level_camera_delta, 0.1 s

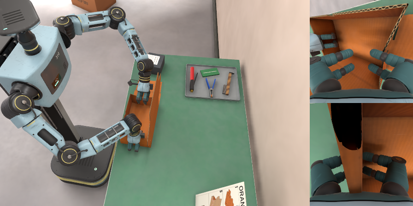R -107 1211 571, 1 100 -1, 16 1 99, 9, tips 19 -17 109, 19 8 109, -19 8 109, -19 -17 108. L -73 1136 779, -9 84 -54, 15 54 83, 30, tips 19 24 109, 19 -23 109, -19 -23 109, -19 23 109. Base. Camera 1220, 0 82 57, 100 0 0

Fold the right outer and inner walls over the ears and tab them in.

R502498498501500500499t500501500i500498499m500498499r500502500 L499480491498500501504t499504503i500500500m500500500r500504502 B500500500
